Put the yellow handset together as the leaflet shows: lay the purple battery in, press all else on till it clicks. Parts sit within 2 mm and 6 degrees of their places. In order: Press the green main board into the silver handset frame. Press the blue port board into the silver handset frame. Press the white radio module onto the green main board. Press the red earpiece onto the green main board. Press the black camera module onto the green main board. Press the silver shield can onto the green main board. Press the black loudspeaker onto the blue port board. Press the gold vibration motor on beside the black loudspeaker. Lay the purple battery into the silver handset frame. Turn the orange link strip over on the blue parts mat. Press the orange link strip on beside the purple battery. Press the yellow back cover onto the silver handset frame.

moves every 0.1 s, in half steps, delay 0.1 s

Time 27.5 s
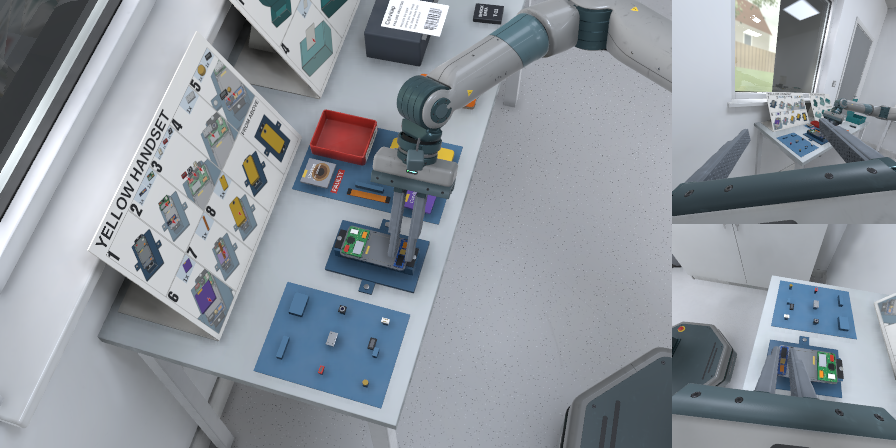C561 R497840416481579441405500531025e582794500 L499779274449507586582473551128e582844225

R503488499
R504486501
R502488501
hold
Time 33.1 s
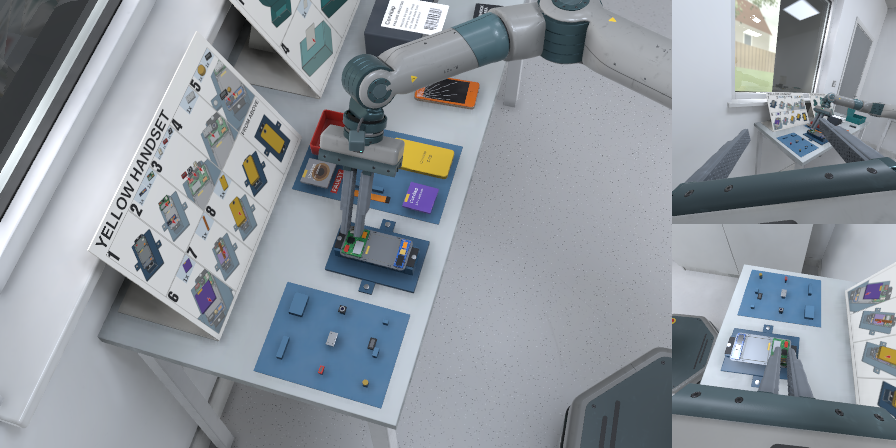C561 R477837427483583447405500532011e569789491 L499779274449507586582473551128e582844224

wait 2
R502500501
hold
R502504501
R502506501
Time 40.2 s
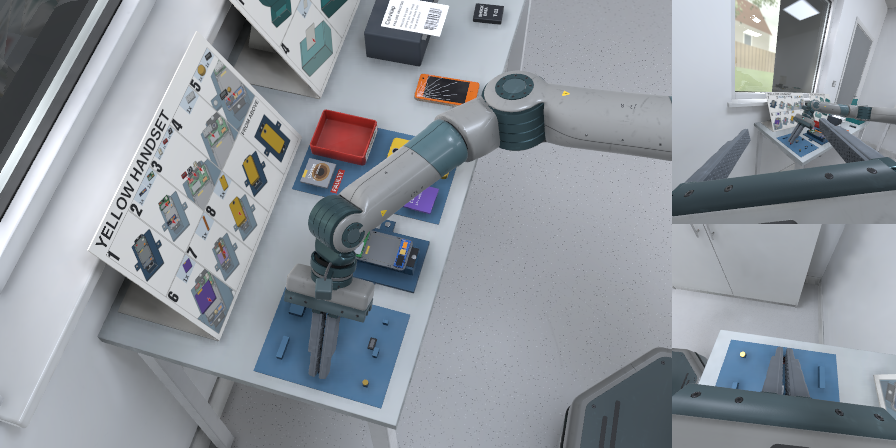C561 R463846368481579442405500532005e546794455 L499779274449507586582473551128e582844225

R503470510
R507454522
R513444545
R518442571
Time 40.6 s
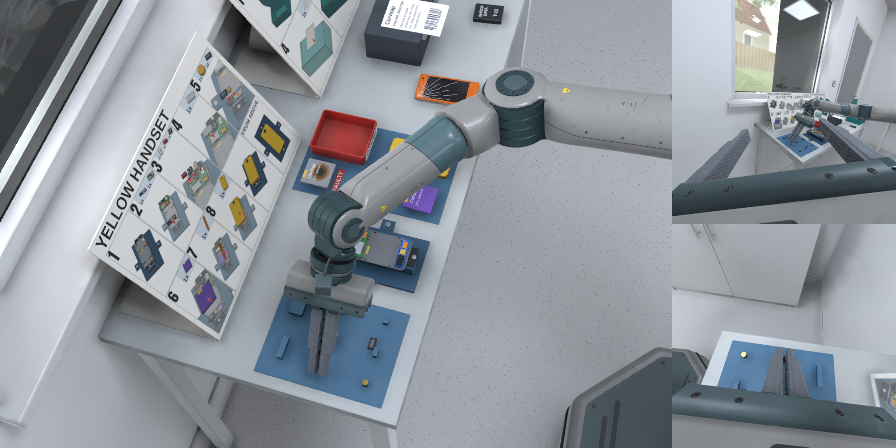C561 R463841369480579442405500532005e547791458 L499779274449507586582473551128e582844225

R525450599
R527462615
R529474626498500499500
R531482629
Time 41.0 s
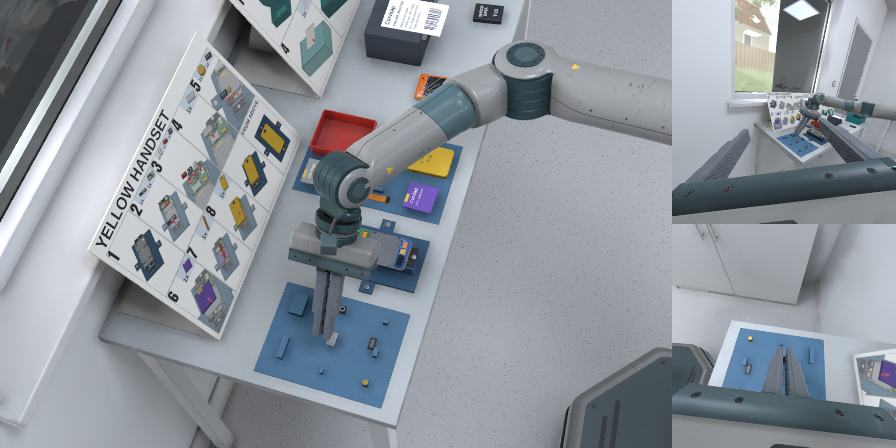C561 R466833385480579442405499532005e553789470 L499779274449507586582473551128e582844225

R533494630
R531500627
R527510615
R524516596
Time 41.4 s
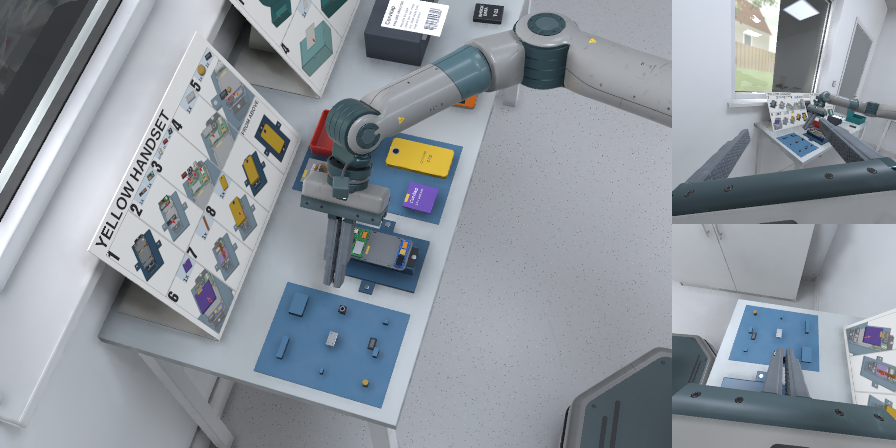C561 R470832404480579442405500532005e560789480 L499779274449507586582473551128e582844225

R518522571
R512522547
R507518526
R505514515
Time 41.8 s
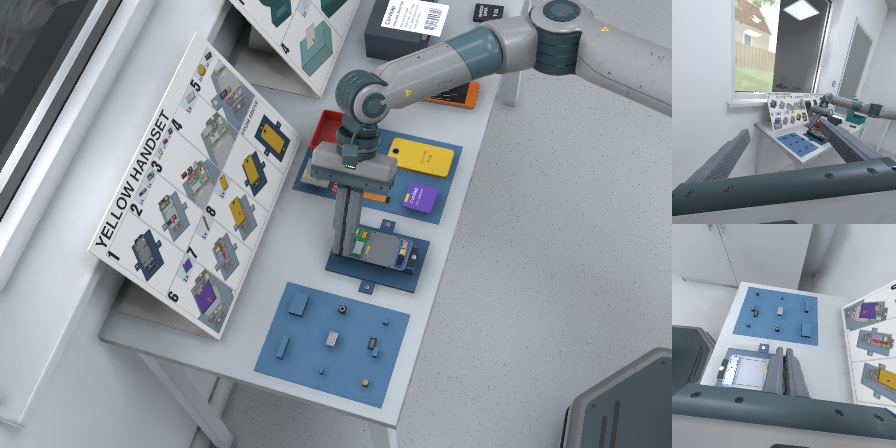C561 R474836418480579442405500532005e566792487 L499779274449507586582473551128e582844225

hold
hold
hold
hold
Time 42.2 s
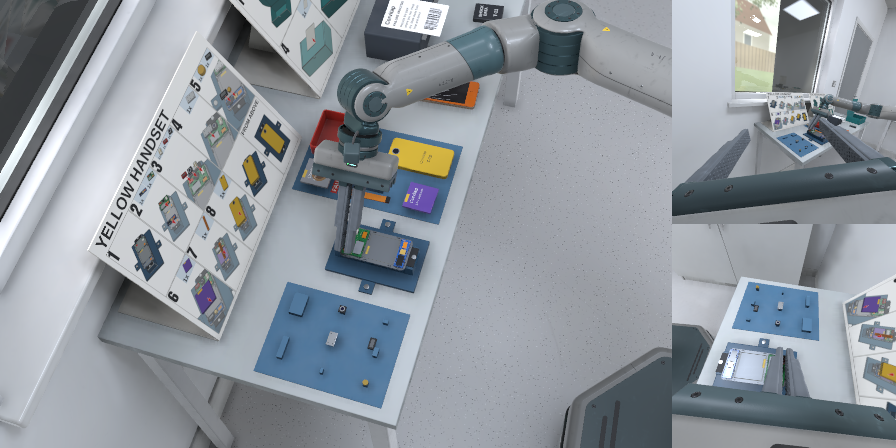C561 R474837419480579442405500532005e567792487 L499779274449507586582473551128e582844225

R502500501
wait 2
R502500501
R502504501
R502506501
R502508501
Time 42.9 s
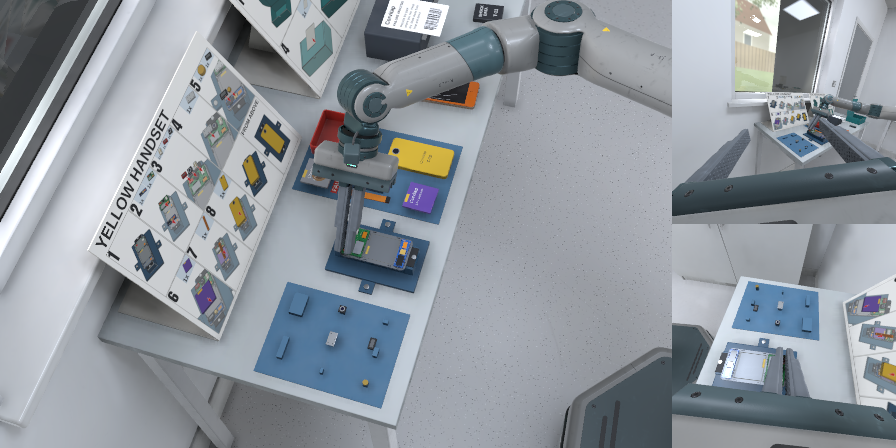C561 R474838419480579442405500532005e567792487 L499779274449507586582473551128e582844225

R502508501
R502512501
R502516501
R502518501
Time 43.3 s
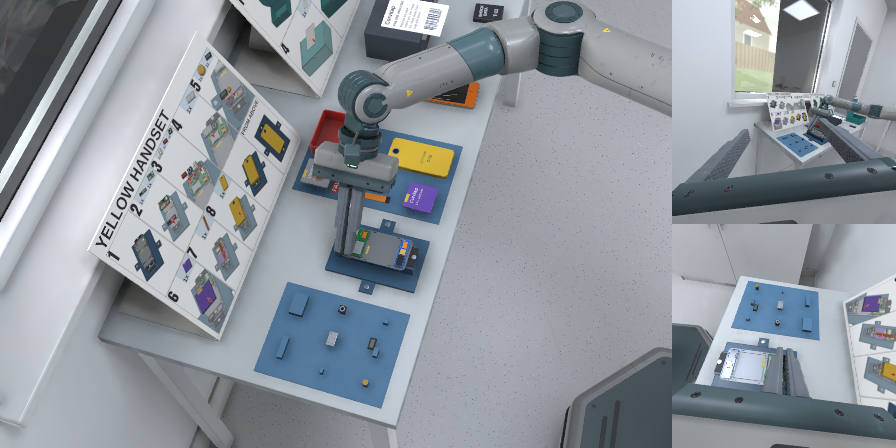C561 R474838419480579442405500532005e567793487 L500779274449507586582473551128e582844225

R502522501
R502524501
R502526501
hold
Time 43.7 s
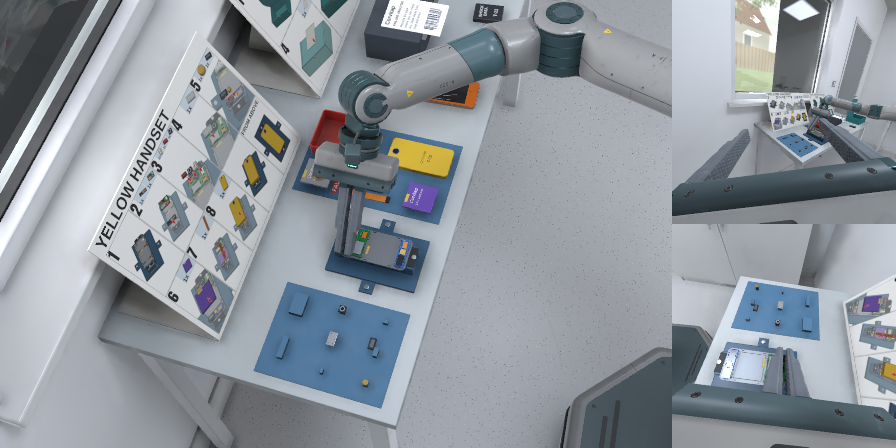C561 R474839419480578441405500532005e567793487 L500779274449507586582473551128e582844225

hold
R502520501
R502512501
R502504501
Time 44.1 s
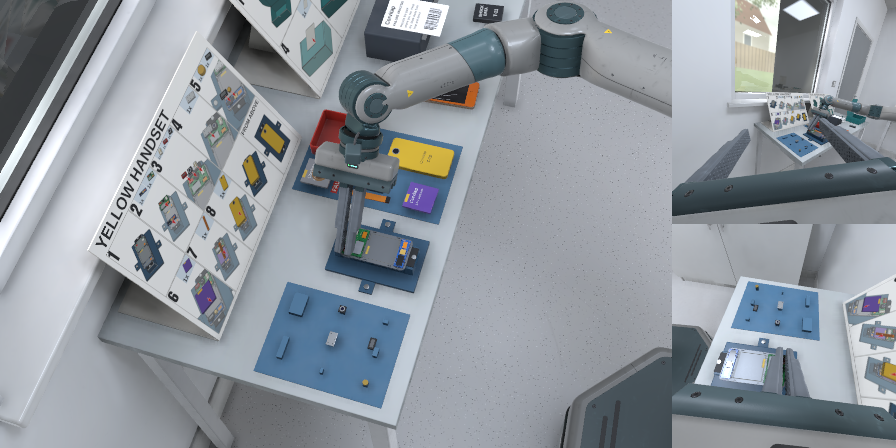C561 R474839419480578441405500532005e567793487 L500779274449507586582473551128e582844225

R502498501503500499510
R502496501503500499506
hold
hold
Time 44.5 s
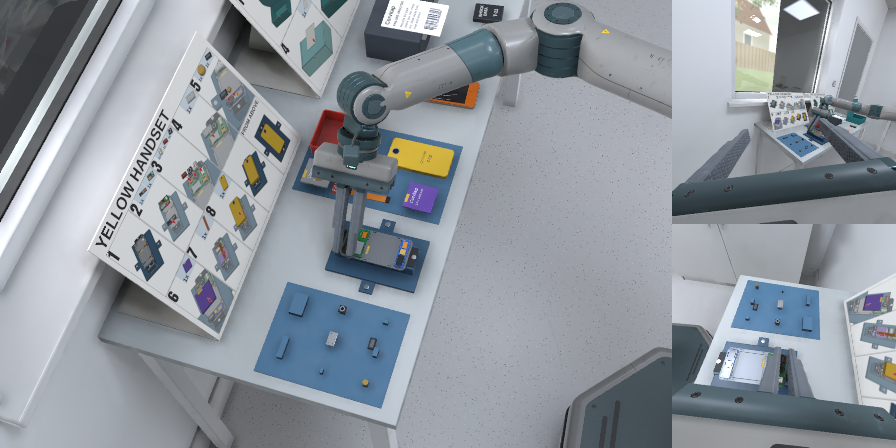C561 R473839419481579442405501532011e566793487 L499779274449507586582473551128e582844224

R504494501
R504492501
R502488501
R502488501
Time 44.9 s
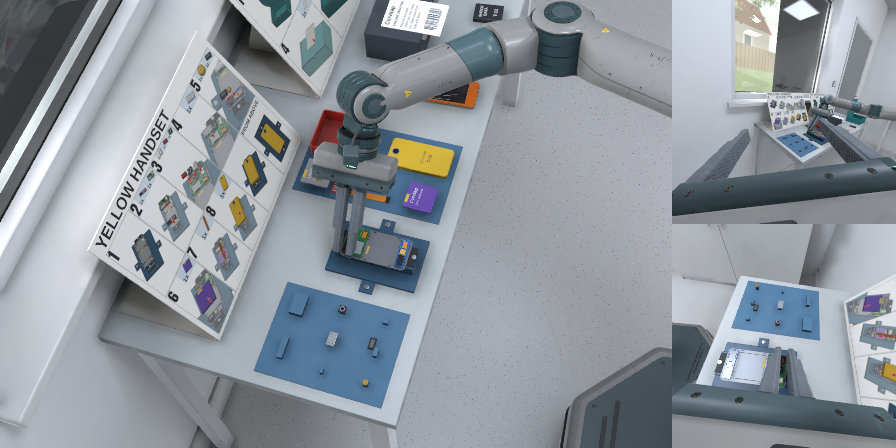C561 R474838419481579442405500532011e566792487 L499779274449507586582473551128e582844224

hold
hold
hold
R501488481500500500507
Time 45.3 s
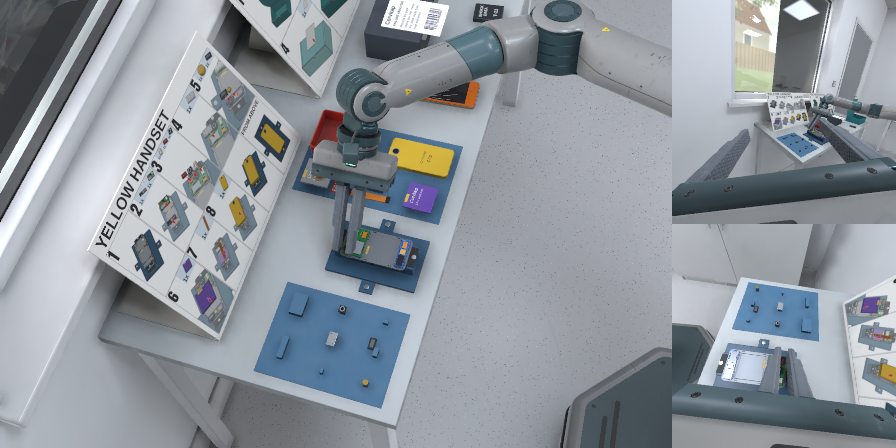C561 R474837419481579442405500532011e566792487 L499779274449507586582473551128e582844225

R499482457
R495482423502500501500e466486466
R493494399e457488454
R491510392502500501500
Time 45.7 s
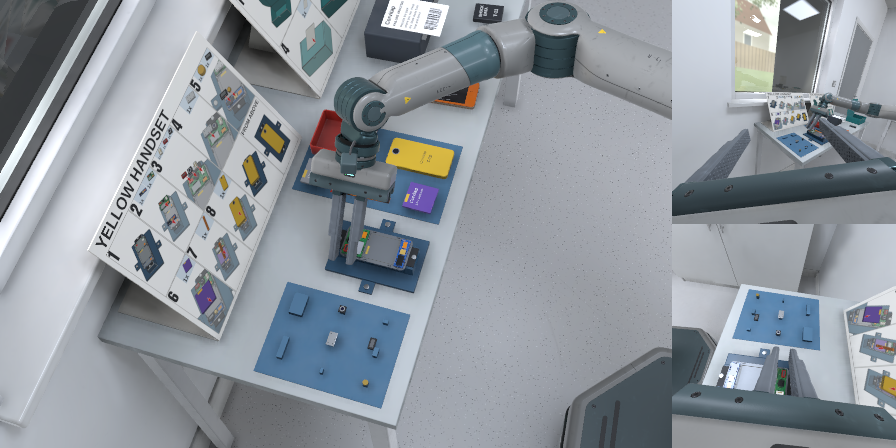C561 R473835411481580442405500532018e564791485 L500779274449507586582473551128e582844225

R493524404503500499500
R496532430
R499534457
R500526477
